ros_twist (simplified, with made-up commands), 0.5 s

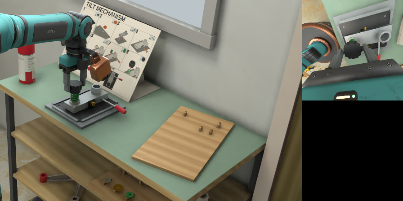R 523 61 117, 0 0 -100, 99 -14 0, 61. Camera -688 -955 962, 75 44 -49, 55 -83 10

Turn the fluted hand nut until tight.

twist: {linear: {x: -0.059, y: -0.008, z: 0.092}, angular: {x: 0.00, y: -0.30, z: 0.40}}
gripper: {position: 0.061}
